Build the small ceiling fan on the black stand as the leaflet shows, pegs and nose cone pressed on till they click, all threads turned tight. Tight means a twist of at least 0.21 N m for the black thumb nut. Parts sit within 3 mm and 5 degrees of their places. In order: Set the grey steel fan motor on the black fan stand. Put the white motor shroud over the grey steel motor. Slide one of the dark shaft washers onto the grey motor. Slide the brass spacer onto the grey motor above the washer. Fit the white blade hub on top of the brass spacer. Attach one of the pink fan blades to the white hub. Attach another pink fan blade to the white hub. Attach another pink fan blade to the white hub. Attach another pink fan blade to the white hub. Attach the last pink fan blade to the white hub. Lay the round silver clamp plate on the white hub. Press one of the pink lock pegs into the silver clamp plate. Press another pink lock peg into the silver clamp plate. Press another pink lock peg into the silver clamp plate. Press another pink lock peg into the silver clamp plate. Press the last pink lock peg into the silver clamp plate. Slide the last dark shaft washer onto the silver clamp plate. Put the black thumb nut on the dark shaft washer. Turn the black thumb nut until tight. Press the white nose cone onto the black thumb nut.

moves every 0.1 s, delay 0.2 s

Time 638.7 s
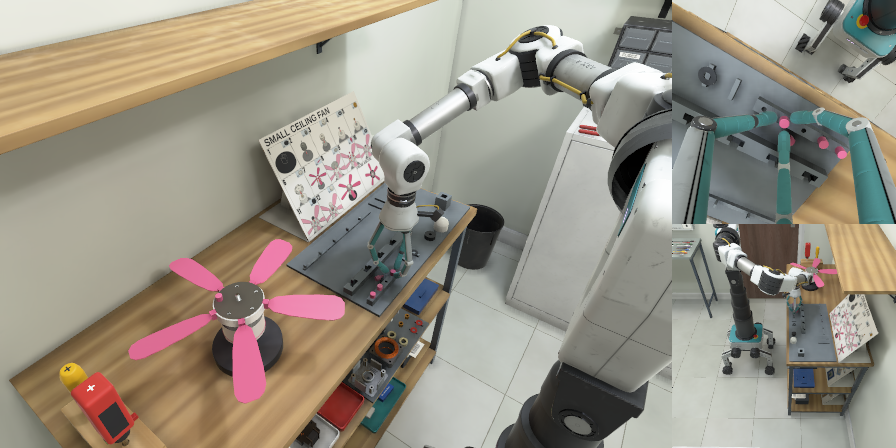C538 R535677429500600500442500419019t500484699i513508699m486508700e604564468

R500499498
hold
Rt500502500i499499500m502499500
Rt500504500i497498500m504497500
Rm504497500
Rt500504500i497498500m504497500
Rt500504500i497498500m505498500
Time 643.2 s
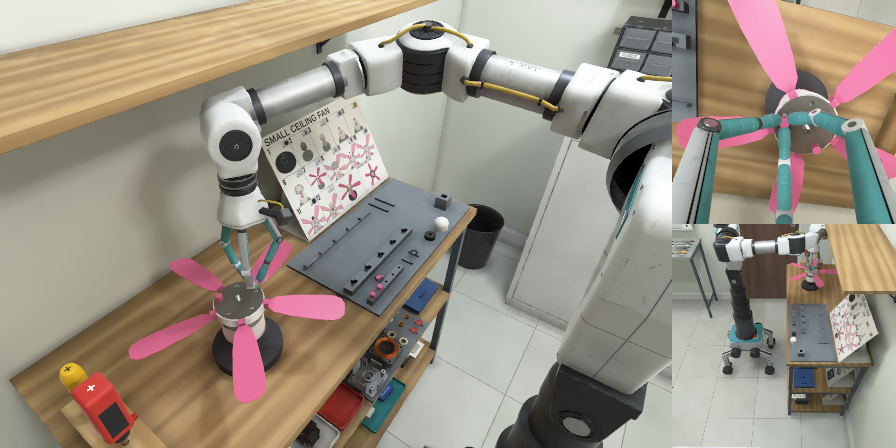C538 R463641386500600498417498444007t500490698i510505699m492505699e540553431

R500501499499500499500t500515495i478488490m521488490
R500502499
R500503499499500499500m522489490
R500503499
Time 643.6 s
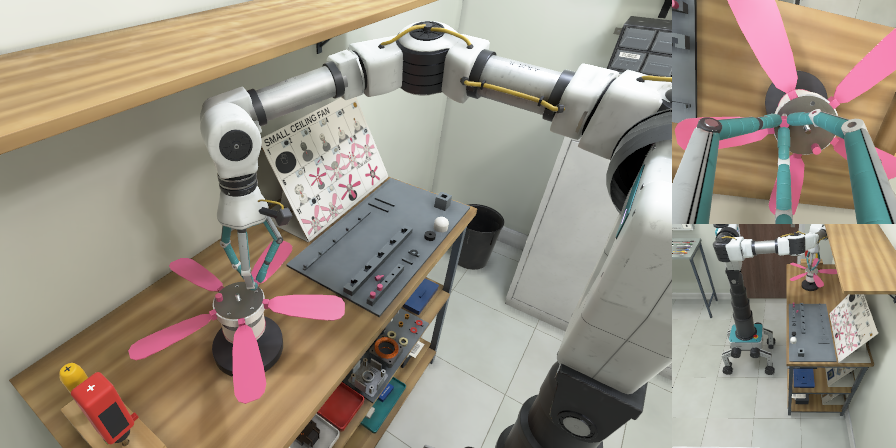C538 R463642386500600497417498444007t500490698i510505699m492504699e540554431

R500503499
R501503499499500501500
R502504499499500503500
R503504500498500503500
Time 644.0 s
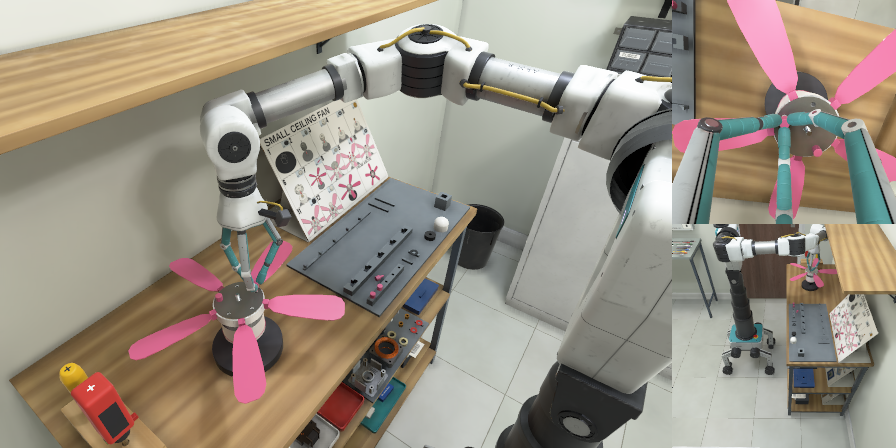C538 R463643386501600496417498444007t500490698i510505699m493505699e540555431

R503505500498500503500
R502505500498500502500
R501506499499500502500
R500499499500500500500
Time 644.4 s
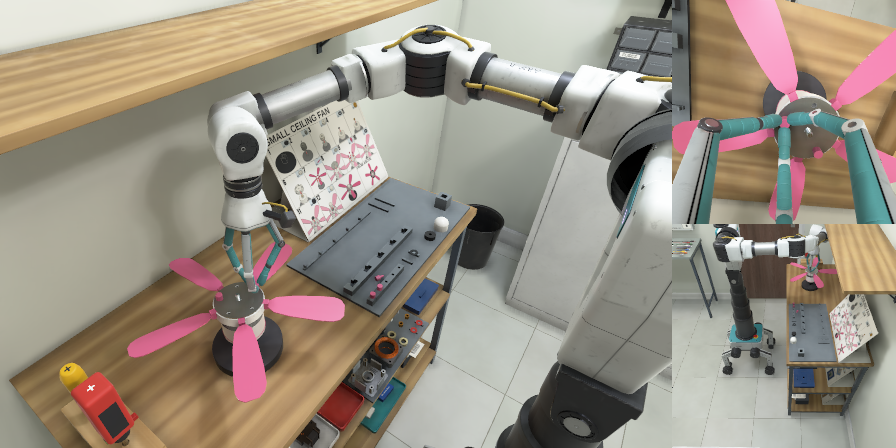C538 R463644386498600494418494444007t500491698i510505699m493505699e541556433

hold
hold
hold
Rt500514495i477488489
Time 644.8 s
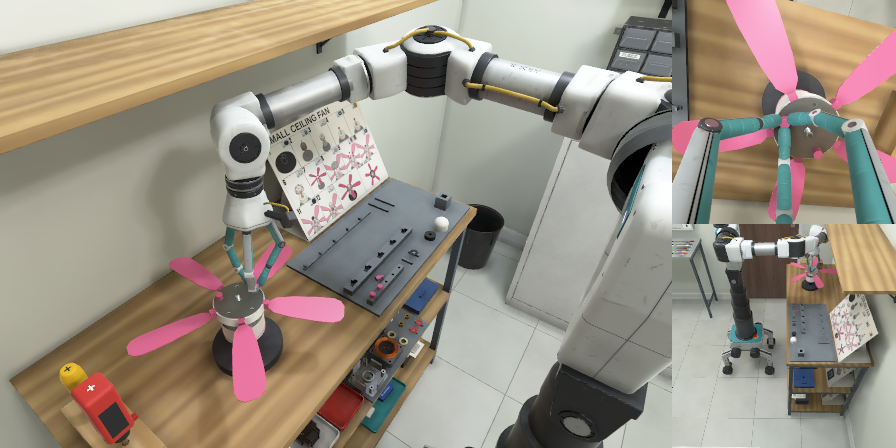C538 R463644386497600493418494444007t500490698i510505699m493505699e542556434

hold
Rt500515494i475487488m524487488
Rt500522491i468482483m532483483
R501500499t500523490i467482482m533482482
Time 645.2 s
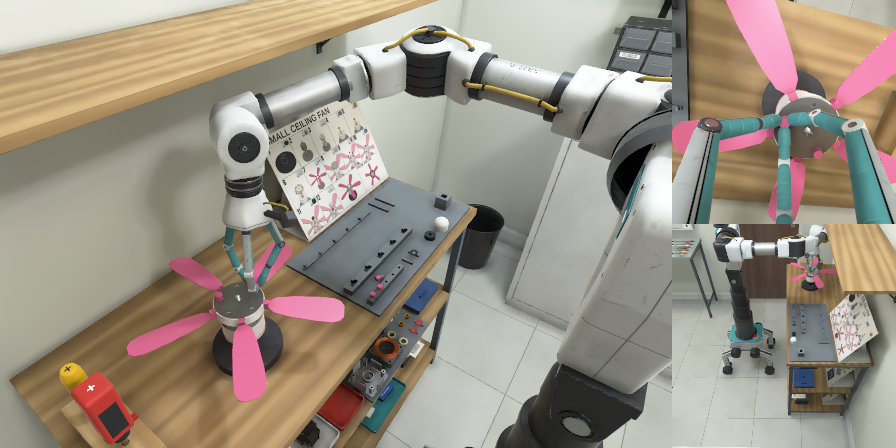C538 R463644386497600493418494444007t500490698i510505699m493505699e542556434

R501502499
R501504499i467481482
R501505499
R501507499
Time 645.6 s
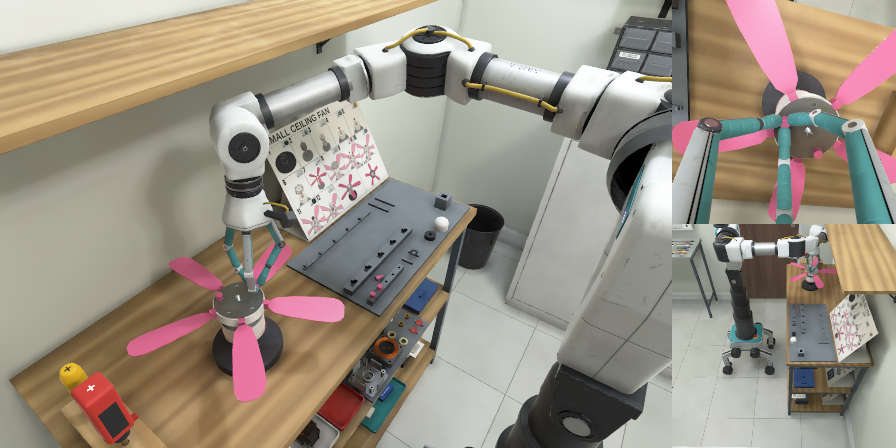C538 R463644386497600493418494444006t500491698i509506699m493505699e542556434

R501509499
R501510499
R501510499
R501511499
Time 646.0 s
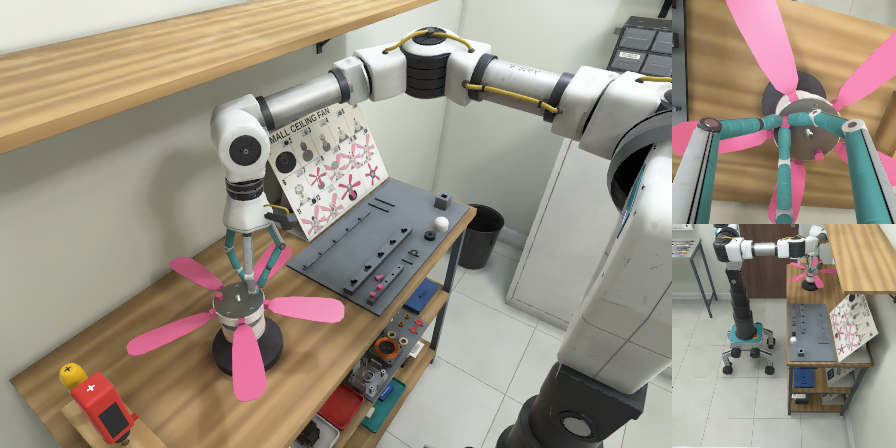C538 R463645386497600493418494444006t500491698i509506698m493505699e542557434

R500513499
R500514499
R500514499t500523490i468481483m532481482
R501514499
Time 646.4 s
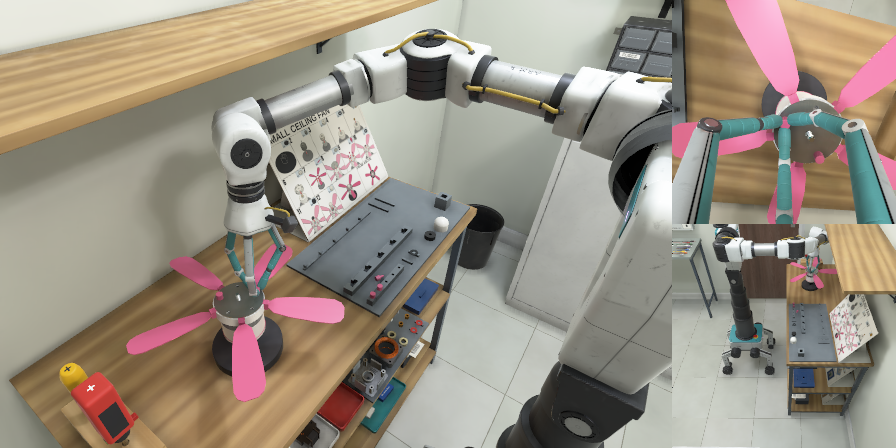C538 R463647386497600493418493444006t500491697i510505698m493505698e542558434

R500515499
R499500499500500500500
hold
hold
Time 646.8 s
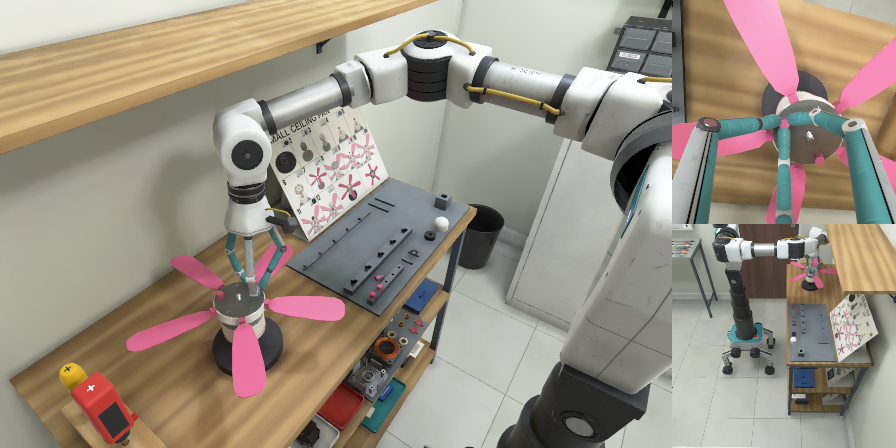C538 R463647387496600493418493444006t500491697i510505698m493504698e542558434

hold
hold
hold
R500499499
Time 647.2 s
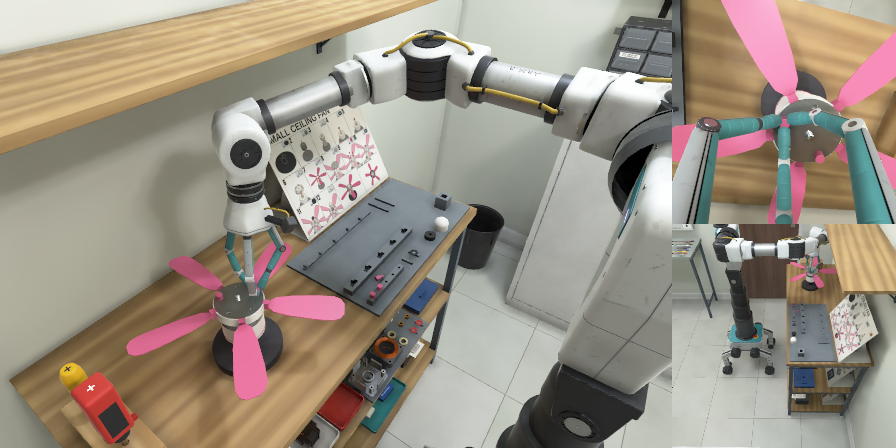C538 R463647386497600493418493444006t500491697i510505698m493504698e542558434

hold
hold
hold
hold
hold
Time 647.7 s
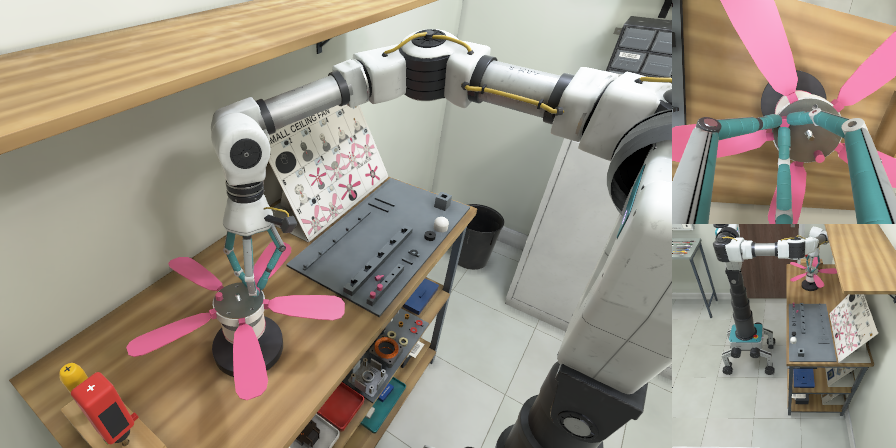C538 R463647386497600493418493444006t500491697i510505698m493504698e542558434

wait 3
R501501499500499500500t500512496i483491493m516490493
R501502499t500499500i500500501m500500501
Ri501500500m499500500
R501502499501500500500t500499500i501500500m499500500
Rt500499500i501500499m499500499
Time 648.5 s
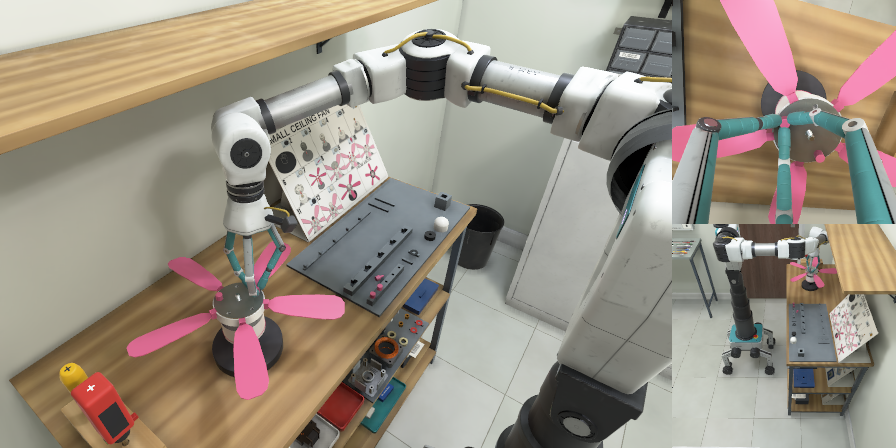C538 R463647386496600493418493443008t500490698i511505699m493505699e542558434

Rt500499500
Rm499500500
R501499499t500501500
R502491499t500501500
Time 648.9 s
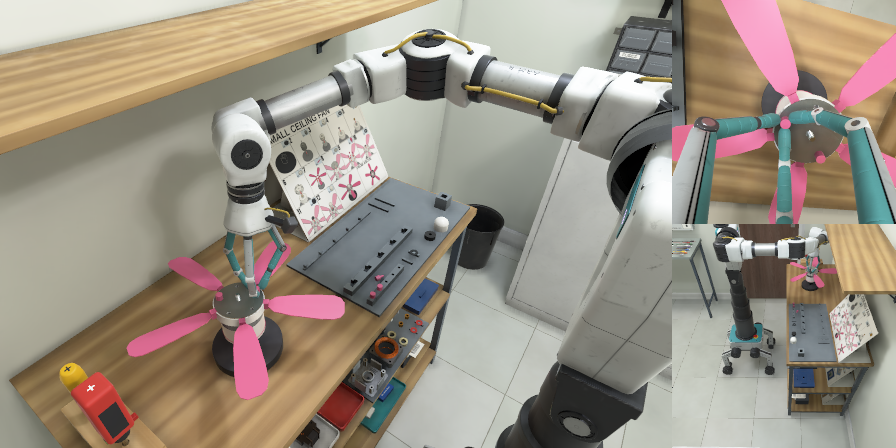C538 R463647386496600493418493443011t500488698i513506698m492506698e542558434

R507484501500499499500m499500501
R522481507501493499500m499499500
R542484514501487500500
R561490521502481500500t500498500i500501500m497501500
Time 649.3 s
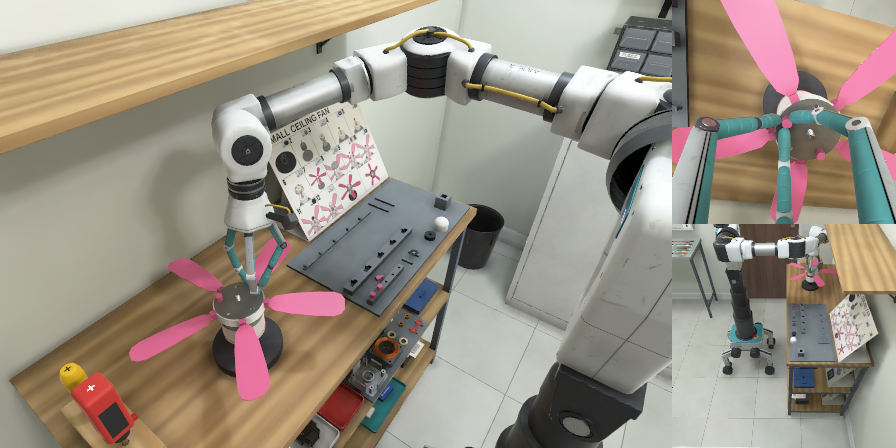C538 R464645387497600493418494443012t500489698i513506699m490506699e543557434

R573494526502477500500t500496501i501501501m497502501
R579497528503475499500i501502501m497502501
R580500528503474499500t500497502
R575507526503474498500t500498501
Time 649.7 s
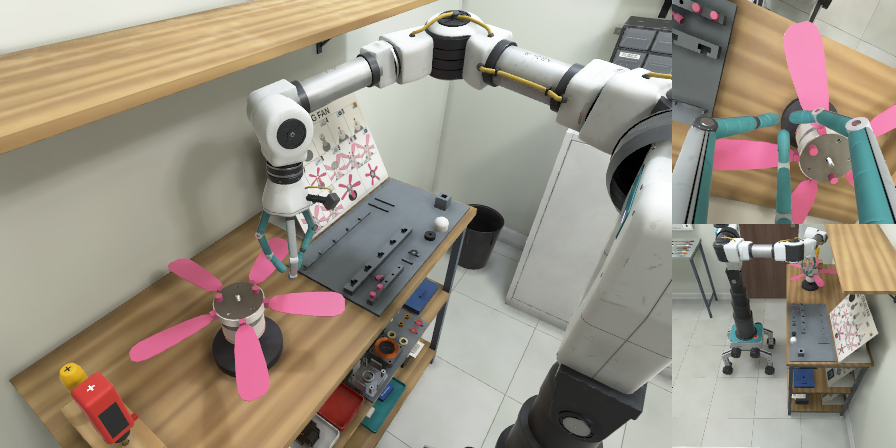C538 R482641394497600495431494427016t500486698i514507699m488507699e554552446

R568519524503474498500m499501500
R554539519503474498500e537515520
R542557515503474499500e527523514
R536567513503478499500
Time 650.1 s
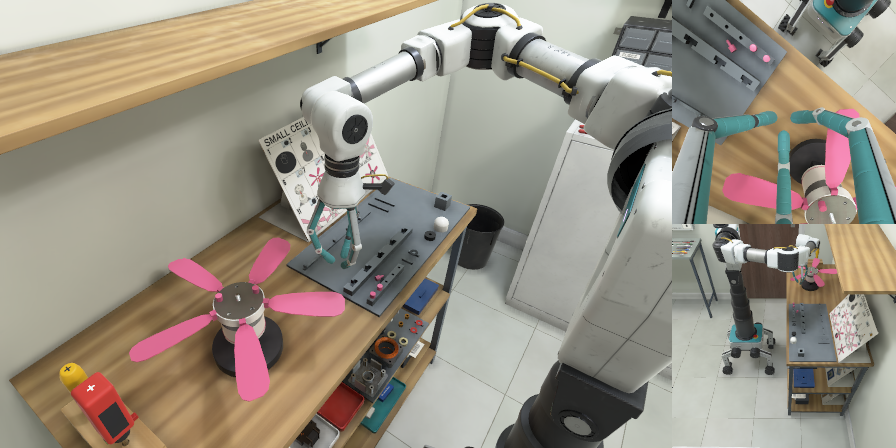C538 R507647405499600498458498409019t500484700i514508699m486508699e576553459

R533566512502483499500
R530553511
R525538508
R517522505
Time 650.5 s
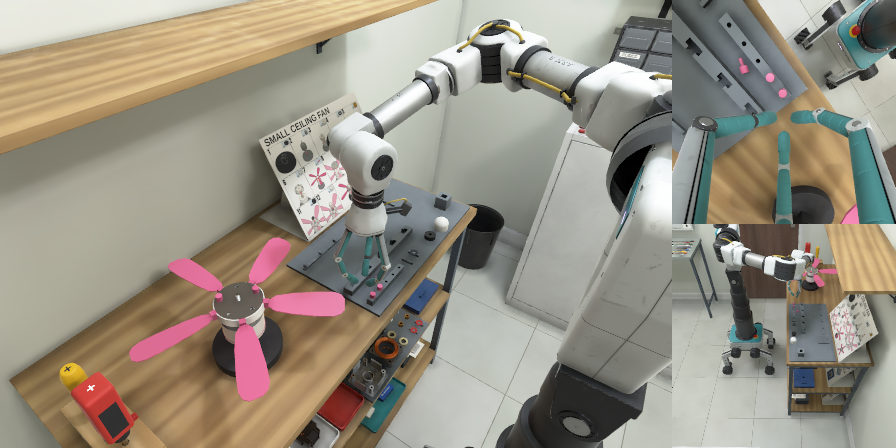C538 R517665409500600500477500403020t500484700i514508699m486508699e580560462

hold
hold
hold
hold
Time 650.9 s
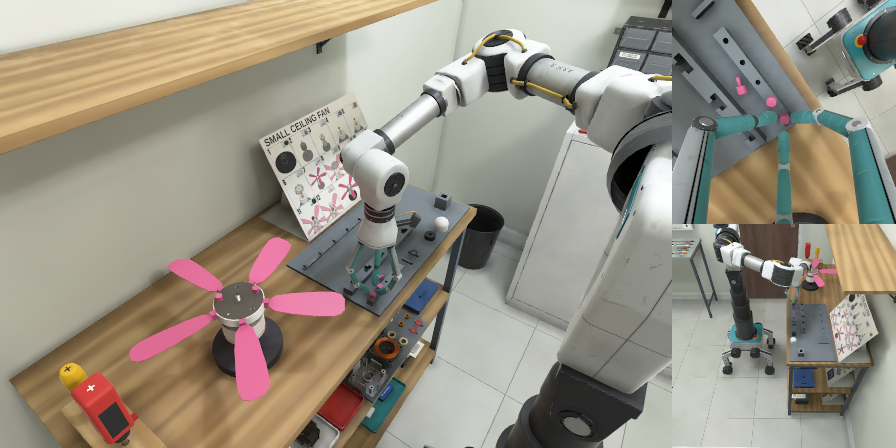C538 R522673411500600500479500402020t500484700i514508699m486508699e584565463

R499503498
R498507498
R499510498
R499511498
hold
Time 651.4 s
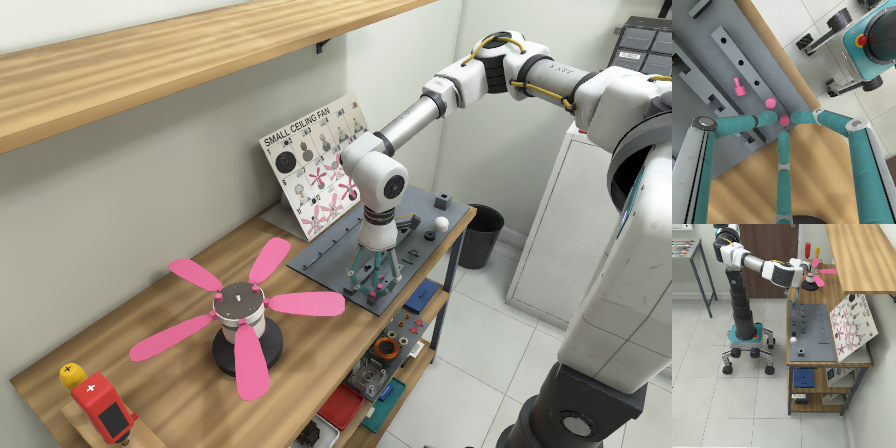C538 R522675411501600500479501402020t500484700i514508699m486508699e584566463

R500504498
hold
hold
hold
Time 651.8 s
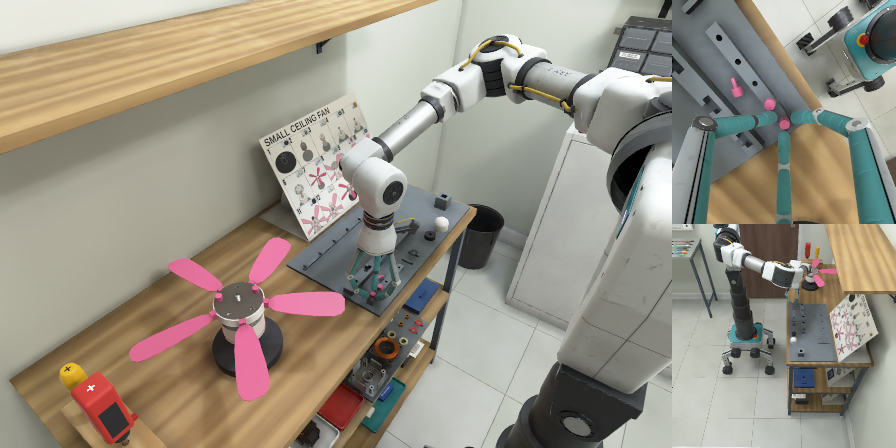C538 R522677411500600501479501402020t500484700i514508699m486508699e583567463

Rt500503500i498499500m502499500
Rt500505500i496498500m504498500
Rt500505500i496498500
Rt500505500i496498500m504498500
Rt500505500i496497500m504498500
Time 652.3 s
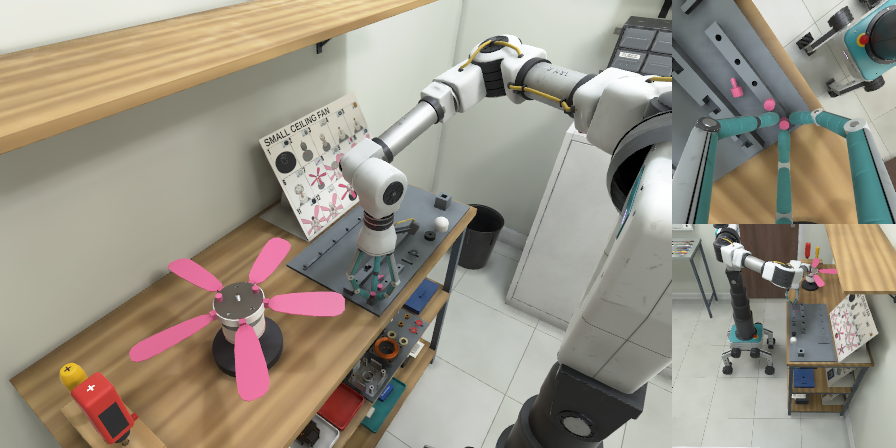C538 R522677411500600501479501402013t500487700i511507699m489507699e583567463

R500499499t500502499i498498499m502499499
Rt500505498i493495497m507496497
Rt500509496i487493494m512492495
Rt500511496i486492494m513492495
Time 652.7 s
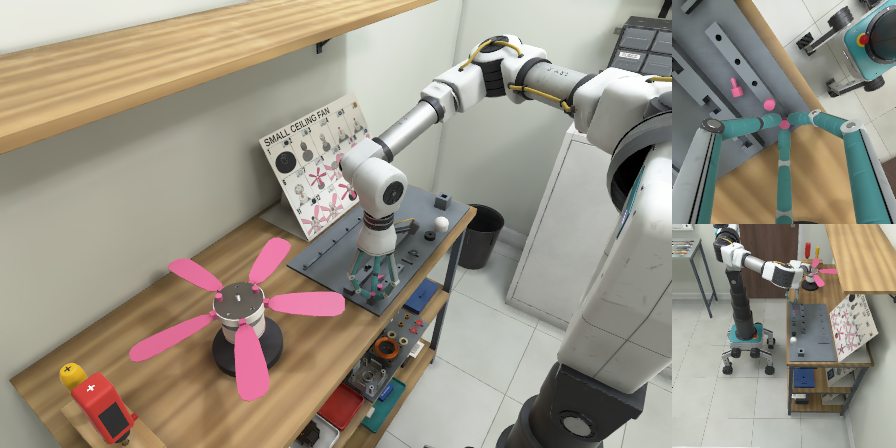C538 R522677411500600501479501402010t500490700i510506700m490506700e583567463

hold
hold
R500494499
R500490498
R499483498500499500500
